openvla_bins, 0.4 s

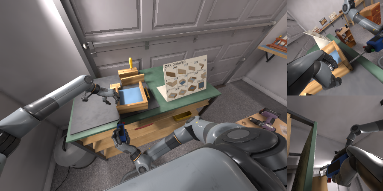R -139 224 586, -27 -74 62, -79 -21 -58, 35, tips 6 23 122, 26 70 124, 6 79 124, -15 70 121. L -217 49 674, 9 67 73, -96 25 -11, 30, tips 17 -23 123, 26 -69 124, 6 -70 124, -15 -70 121. Base. Camera 634, 0 -67 -75

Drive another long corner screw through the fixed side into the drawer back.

129 130 126 128 127 128 53 128 128 128 128 128 128 128 128 128 128 128 128 128 128 128 128 128 128 90 128 128 128 128 127 128 128 128 129 128 128 128 128 128 128
